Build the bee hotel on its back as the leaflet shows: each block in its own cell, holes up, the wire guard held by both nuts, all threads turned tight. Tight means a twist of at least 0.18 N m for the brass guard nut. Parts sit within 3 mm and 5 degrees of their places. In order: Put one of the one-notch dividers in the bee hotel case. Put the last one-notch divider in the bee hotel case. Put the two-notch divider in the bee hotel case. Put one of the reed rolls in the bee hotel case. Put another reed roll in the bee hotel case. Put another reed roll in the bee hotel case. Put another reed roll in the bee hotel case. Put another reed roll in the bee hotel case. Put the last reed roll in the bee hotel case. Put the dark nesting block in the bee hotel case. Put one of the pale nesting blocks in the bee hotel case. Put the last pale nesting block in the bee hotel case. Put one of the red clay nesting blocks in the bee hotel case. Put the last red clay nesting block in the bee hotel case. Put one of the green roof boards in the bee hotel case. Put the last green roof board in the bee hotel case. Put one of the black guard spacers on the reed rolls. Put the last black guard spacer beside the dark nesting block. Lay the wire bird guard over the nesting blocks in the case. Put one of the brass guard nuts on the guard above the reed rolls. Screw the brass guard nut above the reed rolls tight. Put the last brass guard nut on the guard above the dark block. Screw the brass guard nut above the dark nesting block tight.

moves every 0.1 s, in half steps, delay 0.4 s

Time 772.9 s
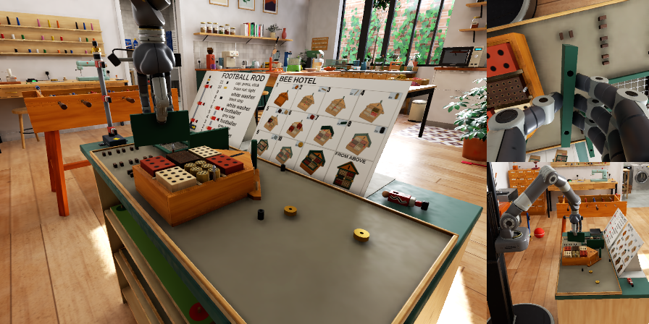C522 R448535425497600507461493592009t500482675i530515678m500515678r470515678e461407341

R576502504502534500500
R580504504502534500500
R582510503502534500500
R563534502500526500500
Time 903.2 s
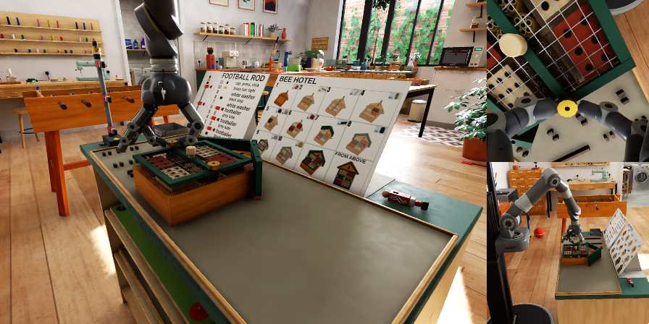C522 R457552408500600500401500489025t500475658i530618663m500523660r470617663e468411340

R500500502500608500500t500509495m500485492r500493506
R500498500500608500500i500492506r500492506
R500498500500610500500t500510496i500492506r500492506
R502498502502612500500i500492506m500486494r500492506
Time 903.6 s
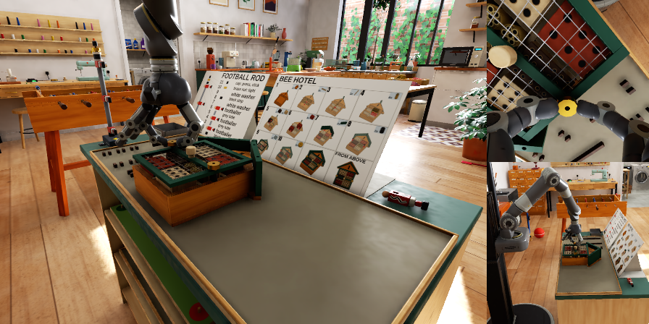C522 R456552408500600500403500525021t500476658i530624657m500520660r470624658e464410342

R500498502502600500500t500507497i500496503m500490496r500496503
R500498502500556500500t500502499i500502498m500497499r500502499
R500498502500504500500t500499500i500505496m500501500r500505497
R500498500500448500500t500498499m500502499
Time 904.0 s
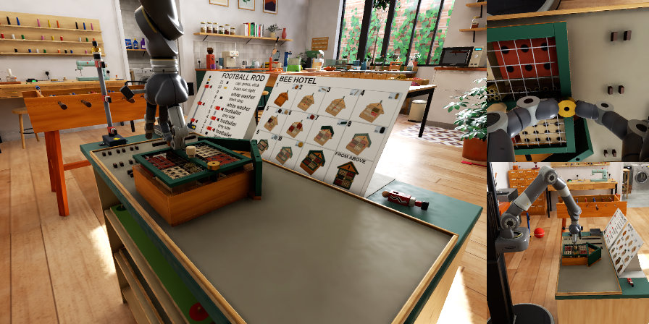C522 R457552409500600500446500584018t500477657i530616664m500518659r470616664e456408344

R498500500500404500500t500497499m500503499r500502498
R500500500500388500500r500504497
R500500500500388500500r500505496
R500500498498390500500r500505496
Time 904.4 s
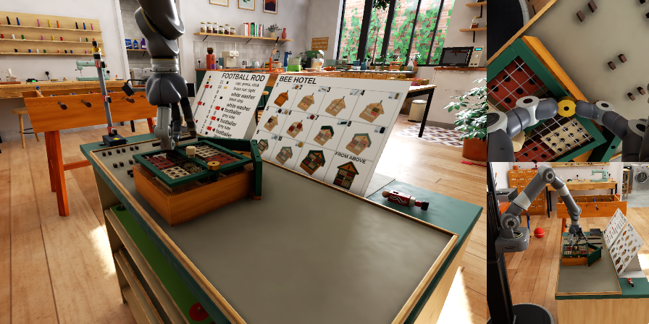C522 R457552409500600500498500600020t500476658i530613666m500519660r470614666e452407346

R500502498498394500500t500501501i500504497m500502501r500505496
R500500498500396500500t500501501i500507495r500505496
R500500498500400500500t500504501i500509493m500498501r500508493
R500500498500436500500t500506500m500496500
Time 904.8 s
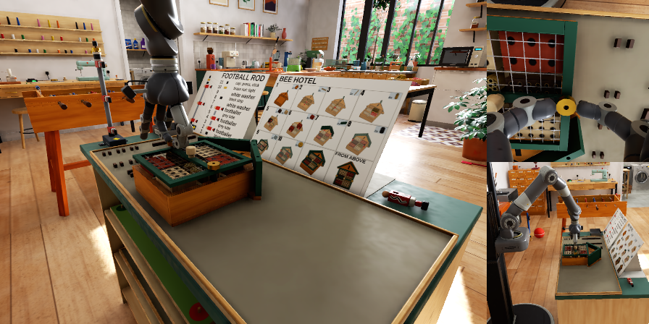C522 R457552409500600501435500576026t500473657i530615664m500522659r470615666e460408343

R500500502500484500500t500505500m500495500
R500500500500540500500t500499500m500495500
R500500500500586500500t500501499i500499500m500495498r500500499
R498500502500604500500t500505497i500496504m500490495r500496503
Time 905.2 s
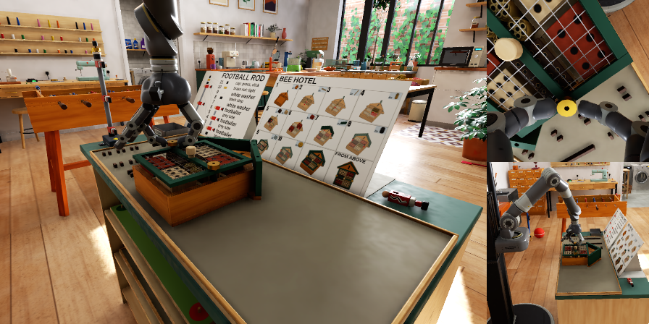C522 R456552408500600500400500494026t500474658i530622659m500523660r470621660e467411341

R500500502500606500500t500510495i500493506m500486492r500493506
R502500502500608500500i500492506r500493506
R502498502500610500500t500511495i500492506m500486493r500494504
R502498502500610500500t500510496i500492506r500495504
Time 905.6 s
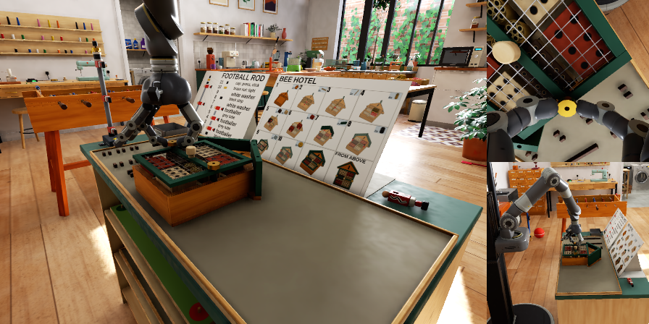C522 R456552408500600500402500517021t500475658i530624658m500519660r470624658e465410341

R502498500500610500500i500492505r500495503e469492509
R500498502500578498500i500492505r500494504
R500500502500530498500i500492505
Ri500492505r500495503
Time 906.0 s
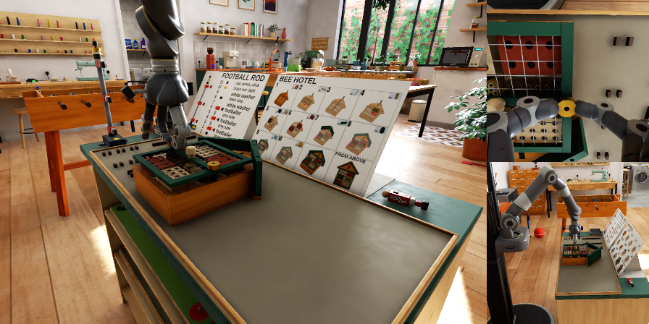C522 R457552409500600500448500585018t500477657i530615665m500518659r470613667e457408344

Ri500492505
Rt500509496i500495503m500487494r500498501
Rt500504498i500501499m500494497r500501500
R500498502500496500500t500499500i500505497m500500501r500502499
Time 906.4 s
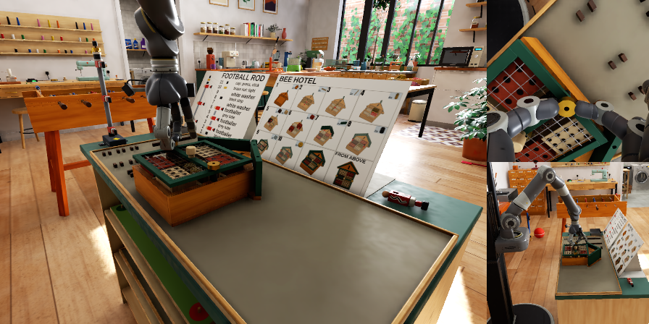C522 R457552409501600500503500600018t500477658i530606671m500518659r470606671e452407346

R500498500500462500500t500498500m500502500
R498500500500416500500t500497500m500503500r500500499
R500502498500392500500m500503499r500505497
R500500498500388500500r500506497
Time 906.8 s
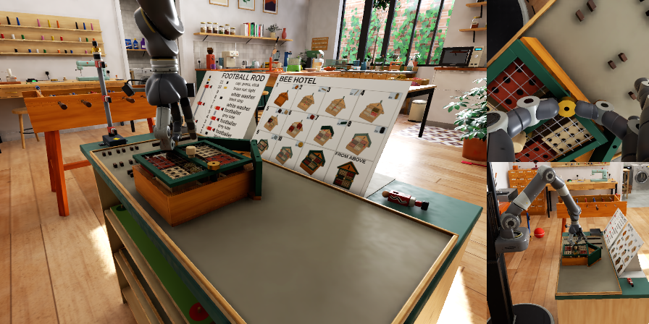C522 R457552409501600500502500600018t500477658i530599675m500518659r470603673e452407346

R498500498498390500500
R500500498498394500500i500507496m500502500r500505496
R502500500500394500500t500501500i500513491r500510493
R500500498500394500500i500514490r500512491
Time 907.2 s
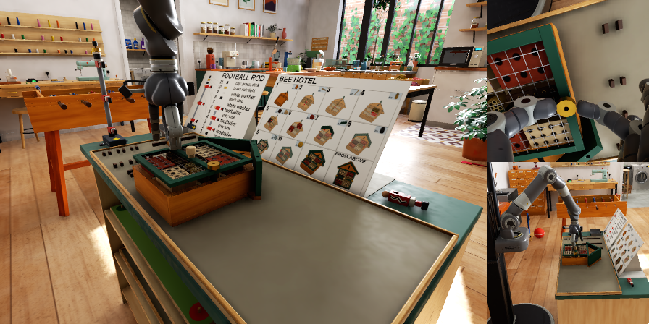C522 R457552409501600501451500587025t500473658i530604672m500521660r470602674e457408344

R500502498500420500500t500506500i500515488m500496500r500515488
R500500500500464500500i500510492
R500500500500518500500
R500500500500570500500t500499500m500499500r500502498
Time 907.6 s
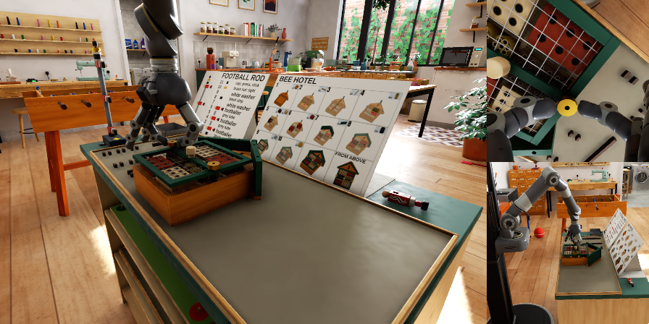C522 R457552408500600500402500521027t500473658i530610668m500523660r470610669e465410341

R498500500500600500500t500502498i500498502m500494497r500497502
R500500502500606500500t500506496i500494505m500489494r500493506
R500500502500606500500t500509495i500491507m500486493r500492506
R500498500500608500500i500492506r500492506
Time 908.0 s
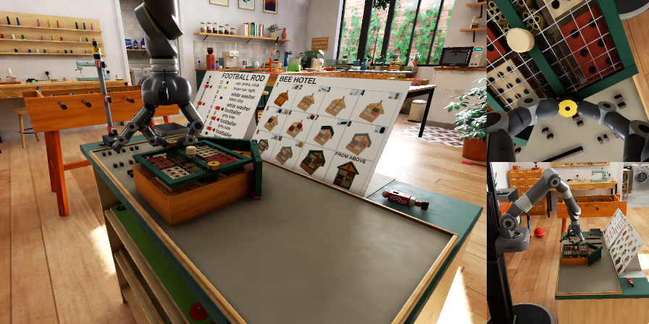C522 R457552408500600500400500492021t500477658i530625657m500521660r470624657e468411341

R500498500500612500500t500509496i500492506m500487494r500492506
R502498500500612500500t500510496i500492505r500492505
R502498502502592500500t500506498i500497502m500492497r500497502
R500498502502548500500t500501500i500503498m500498500r500503498
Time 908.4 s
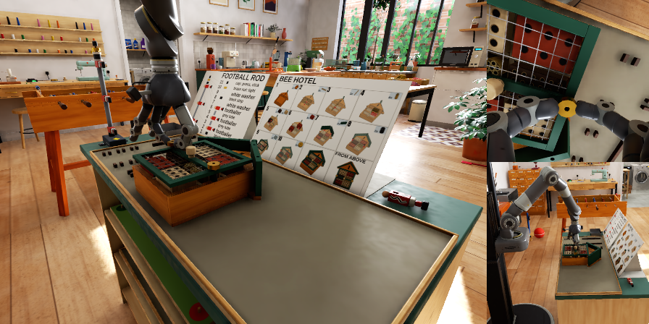C522 R457552408500600500424500566019t500477657i530619662m500519659r470619662e460409343

R500498502500494500500t500498500i500506496m500501500r500506496
R500500500500436500500t500497499m500502499
R498500500500398500500t500498499m500502499
R500500498500388500500
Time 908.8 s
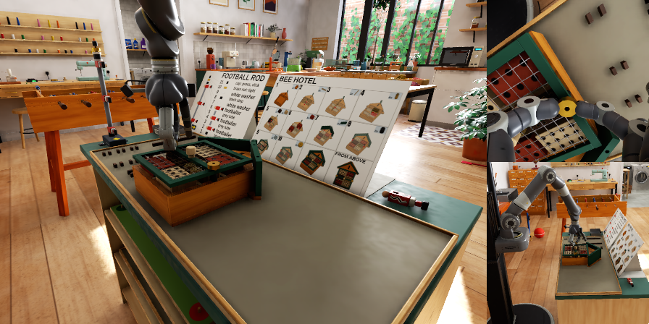C522 R457552408500600500489500599018t500477657i530611668m500519659r470610668e452407346

R500500500500388500500
R500500498500392498500
R500500498500394498500i500504497m500501500r500504497
R500500498498394500500i500505496m500502501r500506496e541516488
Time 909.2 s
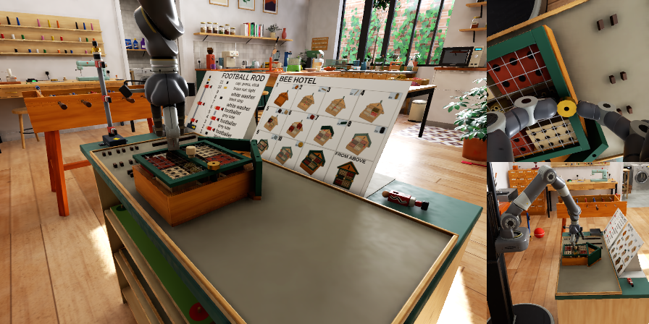C522 R456552409500600501459500591024t500474658i530616664m500521659r470615664e456407344

R500500498498406500500t500506500i500508493m500496501r500509493
R500500500500446500500t500506501i500506495m500496501
R500500500500494500500
R500500500500550500500t500501499i500501499m500497498r500501499
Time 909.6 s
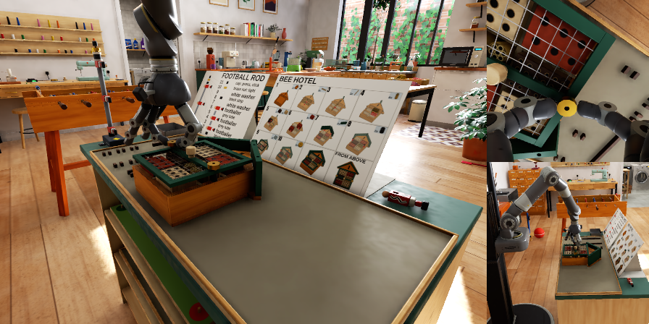C522 R456552408501600501404500529025t500474657i530617664m500522659r470616664e464410342

R498502500500592500500t500504497i500494505m500491495r500498502
R498502502500606500500t500507495i500493506m500486492r500494505
R500500502500606500500t500508496i500492506m500486493r500491507
R500500502502608500500t500509496i500492506m500486494r500491507
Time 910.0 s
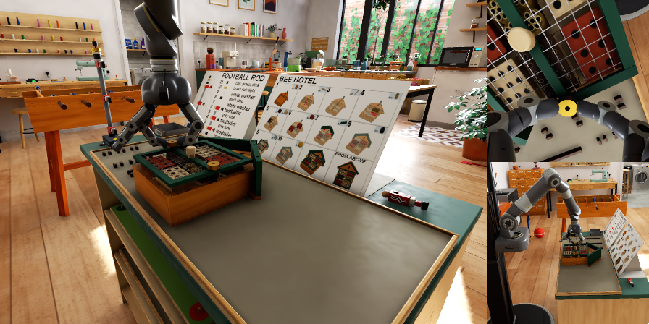C522 R457552408500600500401500487020t500477658i530625657m500521661r470623658e468412340

R500498502502610500500i500492506r500492506
R502498502500610500500i500492505r500492505
R502500502500606500500i500492505r500493505
R502500502500568500500i500492505r500494504
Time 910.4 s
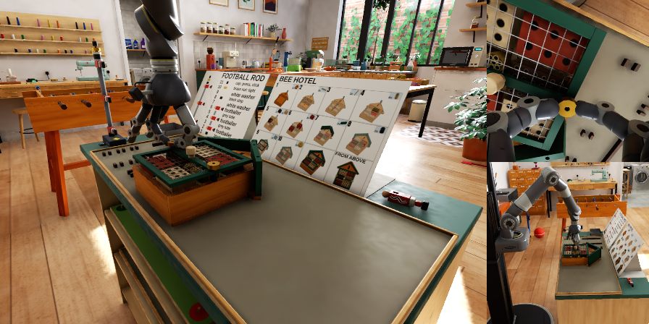C522 R457552408500600500419500559018t500477657i530618662m500519659r470618663e461409343

Ri500492505r500494503
R500500502500502500500i500492505r500499501
Ri500493504r500499501
Rr500498501
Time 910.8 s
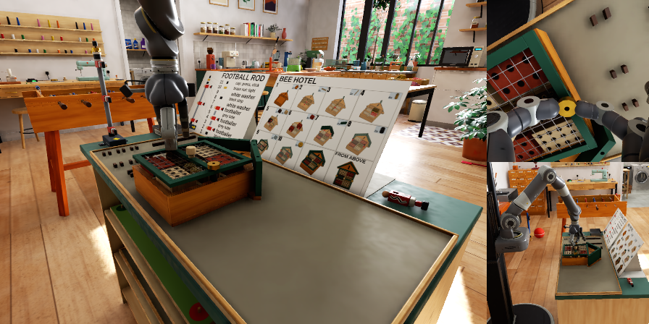C522 R457552408500600500482500598018t500477657i530609668m500519659r470609669e453407345

Rt500507497i500498501m500489495r500500499
Rt500503499i500501499m500496498r500502499
R500500500500492500500t500499500i500502499m500501500
R500500500500454500500t500498500m500502500
